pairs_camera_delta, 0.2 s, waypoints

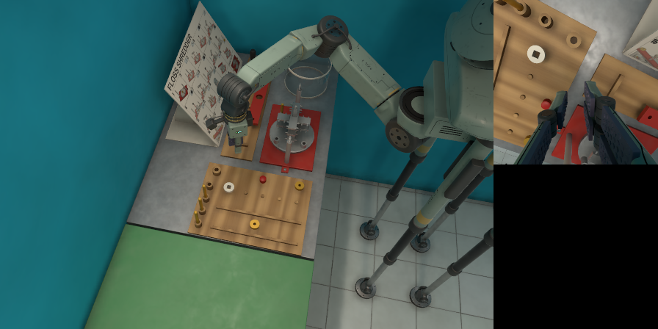R -30 -61 1305, 1 53 85, -23 -82 52, 21. Base. Camera 2009, 0 -54 -84

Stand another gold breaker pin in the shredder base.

position x=-35 y=+38 z=-19 rotation rx=-0.4 ry=+3.0 rz=+5.8 grip=+3 | base forward=+0 left=+0 turn_left=+0.0
